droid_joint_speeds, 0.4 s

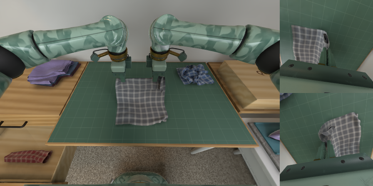R joints 105 21 -92 90 124 -106 13, 538 -70 942, 7 0 -100, -100 0 -7, 8. L joints 102 23 -89 92 123 -110 15, 534 80 939, 7 0 -100, 100 0 7, 2. Torso joints 254. Base. Head 0 52. Camera 178 0 1281, 62 0 -78, 0 -100 0

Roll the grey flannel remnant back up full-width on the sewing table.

[-0.34, -0.08, 0.03, -0.28, -0.64, 0.31, -0.30, 0.95, -0.34, -0.09, 0.05, -0.28, -0.67, 0.31, -0.33, 0.95, -0.001, 0.000, 0.000, 0.000, 0.00, 0.00]
